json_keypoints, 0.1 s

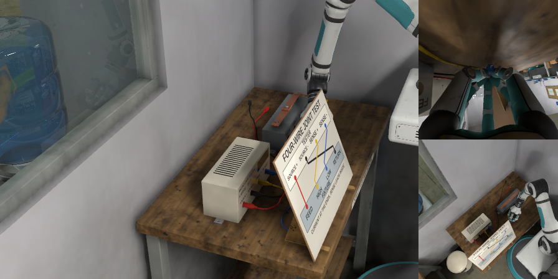R 416 -20 34, -22 69 -69, -62 45 64, 6, tips 0 -12 147, 16 0 148, 6 8 145, -6 8 146, -10 -4 146. Base. Camera -12 1611 1069, 38 -77 -51, -91 -42 -5
{"arm": {"points": [442.1, -102.4, 117.3, 424.1, -25.3, 26.1, 408.1, -13.8, 42.7], "thumb": [0.0, -12.3, 146.7], "index": [16.5, 0.5, 147.9], "middle": [6.2, 8.2, 145.3], "ring": [-6.3, 7.8, 146.1], "little": [-10.3, -4.1, 146.3]}, "base": [0.0, 0.0, 0.000]}

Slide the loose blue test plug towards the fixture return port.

{"arm": {"points": [442.1, -102.5, 117.3, 422.3, -24.1, 28.0, 409.8, -15.2, 40.8], "thumb": [0.0, -5.3, 142.7], "index": [2.5, -0.5, 140.9], "middle": [2.2, 2.2, 141.3], "ring": [-1.3, 1.8, 141.1], "little": [-2.3, -1.1, 141.3]}}
